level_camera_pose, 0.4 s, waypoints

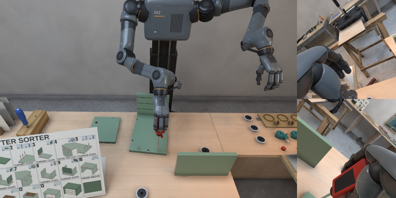R 67 625 595, -4 99 -10, -1 -10 -100, 32, tips -3 22 120, 25 66 124, 6 75 124, -14 65 120. L 539 492 728, 3 99 -11, -25 11 96, 36, tips 17 -21 124, 26 -73 125, 6 -73 124, -15 -74 121. Base. Camera 830, 0 62 78, 100 -1 0
R517656399496599490499490400032t500500500i500500500m500500500r500500500 L635623432503599489475511596036t500500500i500500500m500500500r500500500 B500500500

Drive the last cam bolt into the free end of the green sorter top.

R517656399496599491499491400017t517543484i498477490m500483494r501494498 Lt500499499r500499500
